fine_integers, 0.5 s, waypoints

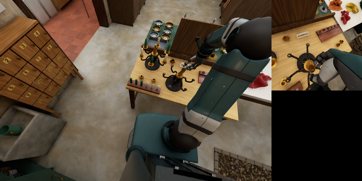R 550 -96 265, -11 59 -80, 16 -79 -60, 32, tips 16 26 123, 23 73 125, 6 71 124. Base. Camera 1 184 886, 43 8 -90, 17 -98 0
54968,-9621,26457,-24899,-2389,677,3158,1584,2552,12315,2324,7317,12492,582,7104,12422,0,0,0

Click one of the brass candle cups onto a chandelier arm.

51657,-15384,24786,-25428,-4323,-295,4036,1468,1939,12432,2423,7399,12561,683,7479,12527,4,0,1
